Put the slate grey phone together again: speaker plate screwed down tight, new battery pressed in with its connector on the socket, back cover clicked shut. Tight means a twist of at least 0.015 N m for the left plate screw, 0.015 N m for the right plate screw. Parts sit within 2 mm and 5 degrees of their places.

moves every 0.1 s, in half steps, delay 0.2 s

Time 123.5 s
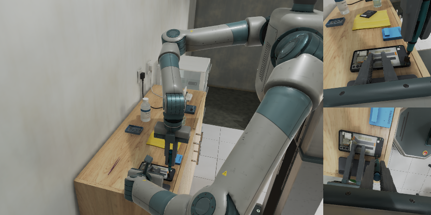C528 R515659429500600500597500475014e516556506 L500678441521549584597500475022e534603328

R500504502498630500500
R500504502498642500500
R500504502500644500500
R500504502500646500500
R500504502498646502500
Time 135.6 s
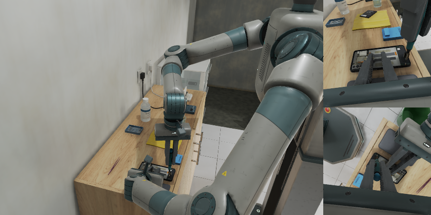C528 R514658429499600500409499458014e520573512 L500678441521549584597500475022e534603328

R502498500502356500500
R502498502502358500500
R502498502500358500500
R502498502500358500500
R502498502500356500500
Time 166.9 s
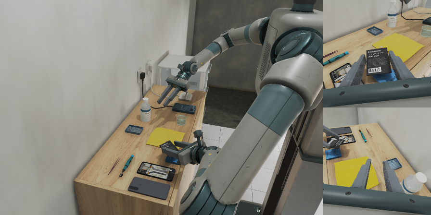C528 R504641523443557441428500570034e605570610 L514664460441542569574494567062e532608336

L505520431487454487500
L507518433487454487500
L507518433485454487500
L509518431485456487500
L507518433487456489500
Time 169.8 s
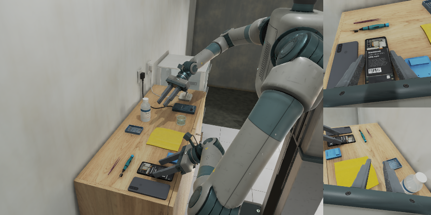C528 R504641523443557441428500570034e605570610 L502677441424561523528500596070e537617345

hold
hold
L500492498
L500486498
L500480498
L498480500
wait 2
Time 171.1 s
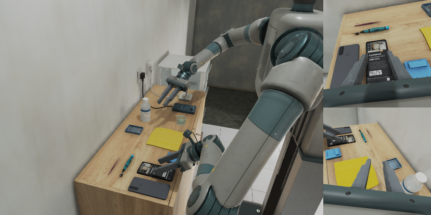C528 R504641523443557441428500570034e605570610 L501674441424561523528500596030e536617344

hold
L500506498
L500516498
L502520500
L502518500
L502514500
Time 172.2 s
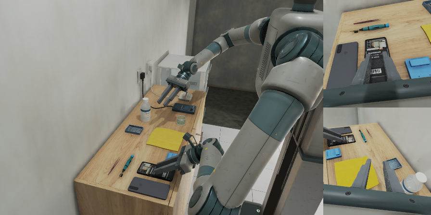C528 R504641523443557441428500570034e605570610 L501677441423560523528500596030e537618345

L503474494500500498540
L502456478500500498540
L502448458500498496540
L504456425497498494500
L504470401497498492500
L504490385495498490500e510424400
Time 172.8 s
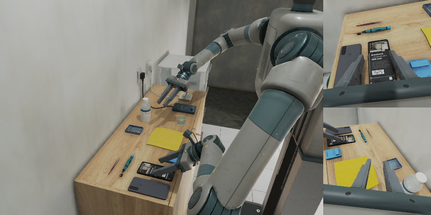C528 R504641523443557441428500570034e605570610 L502671437424561522528500596088e536613339

L502504385497498490500
L504508417
L502504456
L503500486500500498500
hold
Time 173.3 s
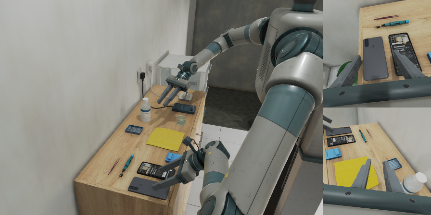C528 R504641523443557441428500570034e605570610 L502670416428566520527500596088e539600322

hold
hold
L479512506
L457526512
L447534513
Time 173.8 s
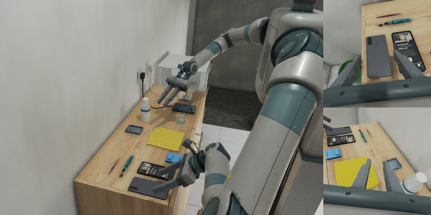C528 R504641523443557441428500570034e605570610 L502670415428567520527500596088e539600322

L455534511
L475530507
L488526503
hold
hold
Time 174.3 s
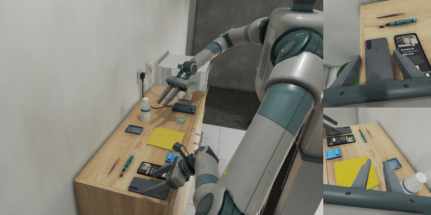C528 R504641523443557441428500570034e605570610 L493677418428567520527500596088e537602325

hold
hold
L502500498500500500495
hold
L502500498500500500495
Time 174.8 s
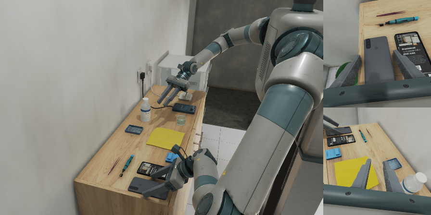C528 R504641523443557441428500570034e605570610 L493678418428567520527500596084e537602326

hold
L502498500500500500495
hold
L500498500500500500495
hold
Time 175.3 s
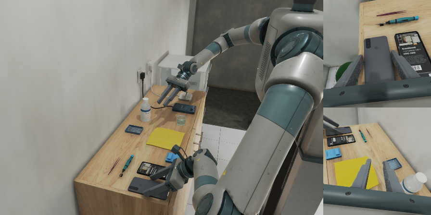C528 R504641523443557441428500570034e605570610 L493678418429567520527500596076e537602326

hold
L502498500
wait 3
L502484498
L502472502
L506460519500502502500
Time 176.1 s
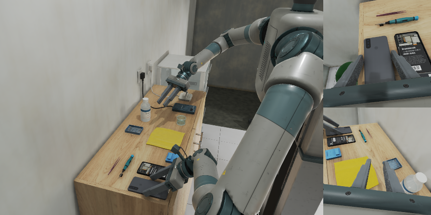C528 R504641523443557441428500570034e605570610 L493677418429567520527500596076e537602326

L510460539
L510470537
hold
hold
hold
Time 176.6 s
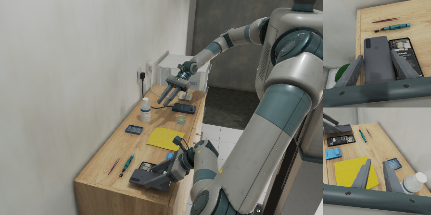C528 R504641523443557441428500570034e605570610 L494671423428567520527500596076e535603328

hold
hold
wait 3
L516504541498502502500
L530510579494502503500e482558584
L537514603494500505500e483574610
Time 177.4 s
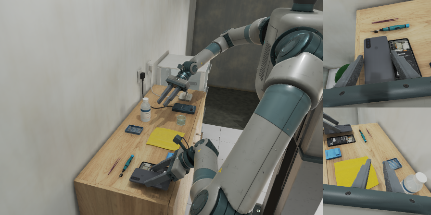C528 R504641523443557441428500570034e605570610 L495671424428566521528500596076e535604329

L532512593494498505500
L522516562496500502500
L515518533
L507516511
L504510502
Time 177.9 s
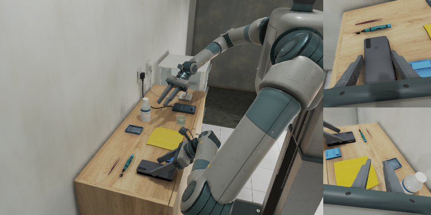C528 R504641524443557441428500570034e605570610 L500675441427566518528505596076e533616347

L500504498
L500502498
L498500496
L495500494
L493500495
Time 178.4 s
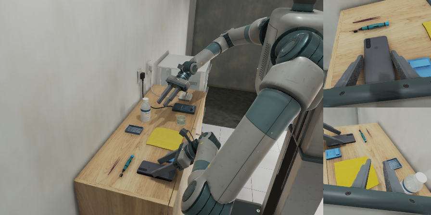C528 R504641523443557441428500570034e605570610 L500677442427566519528504596076e533616347

hold
L498500496502500498500
L500500496504498496500
L500500498506500495500
L502500498506500495500
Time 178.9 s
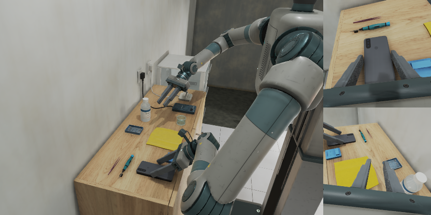C528 R504641523443557441428500570034e605570610 L499677441428566519528503596076e533616346

hold
L502502500
hold
hold
L502498498
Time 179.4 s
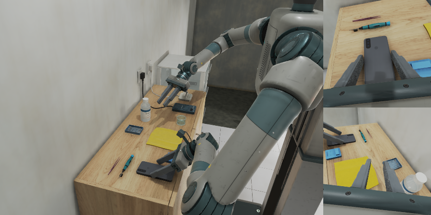C528 R504641523443557441428500570034e605570610 L499677441429567521528500596076e533615345

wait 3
L502498498500500500514
L502498498500500500508
hold
hold
L500500500
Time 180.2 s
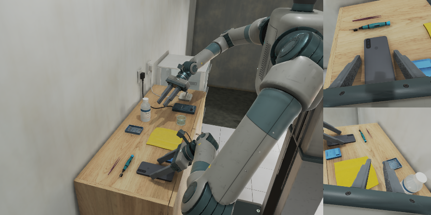C528 R504641523443557441428500570034e605570610 L499677441429567521528500596084e533615345

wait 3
L502492498
L502484498
L498480498
L496480500
L496484500
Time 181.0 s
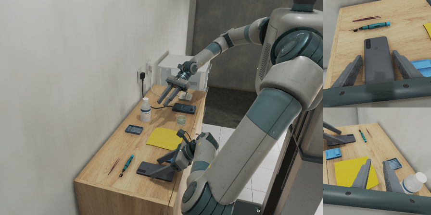C528 R504641523443557441428500570034e605570610 L499676441429567521528500596084e532614345

hold
hold
L500498498500500500460
L500498498500500500460
L500500498502500500460
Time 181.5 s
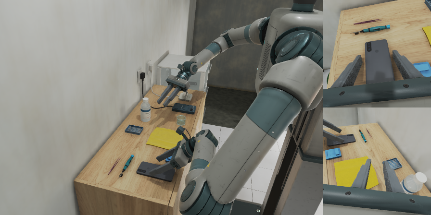C528 R504641523443557441428500570034e605570610 L499674441429567520528500596084e532614345

L502500498502500500482
hold
hold
hold
L502506500
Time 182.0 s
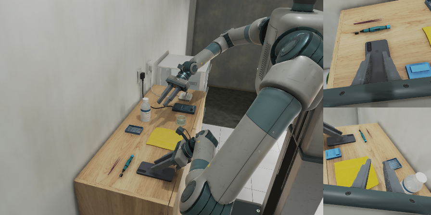C528 R504641523443557441428500570034e605570610 L499674441429567521528500596030e532614345

L500514500
L502520500
L500518498
L502514498
L502514498
L504516498
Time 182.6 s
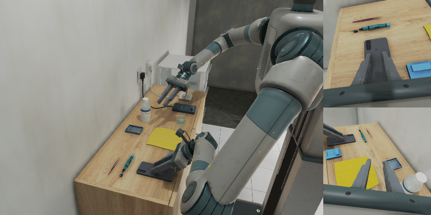C528 R504641523443557441428500570034e605570610 L498677441429567521528500596030e532615345

L504520498
hold
hold
hold
L504500496
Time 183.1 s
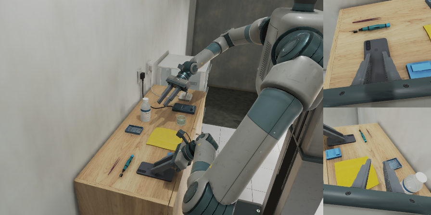C528 R504641523442557441428500570034e605570610 L498677442428566521528500596030e533615345

L501480492498500496540
L496456478498500496540
L488434461500500498540
L485426429500500498537
L478428406
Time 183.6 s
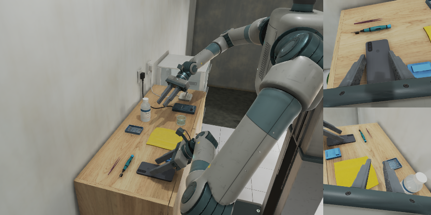C528 R504641523443557441428500570034e605570610 L497670438429567521528500596086e532612342

L473428388
L473434390e509400395
L480452422
L490474459
hold
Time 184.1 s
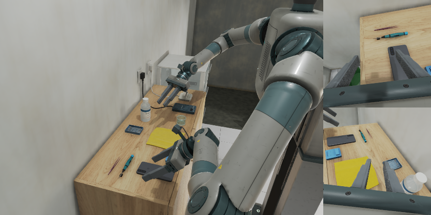C528 R504641523443557441428500570034e605570610 L493657418430568521528500596100e533594322

hold
hold
hold
hold
hold
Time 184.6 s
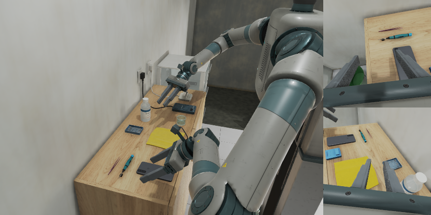C528 R504641523443557441428500570034e605570610 L492657417429568521528500596100e533592321

hold
hold
hold
hold
hold
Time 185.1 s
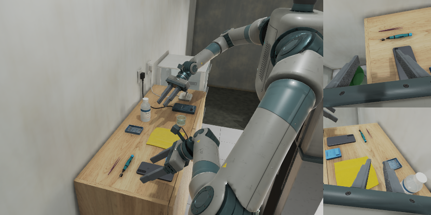C528 R504641523443557441428500570034e605570610 L492657417429568521528500596100e533592321

done
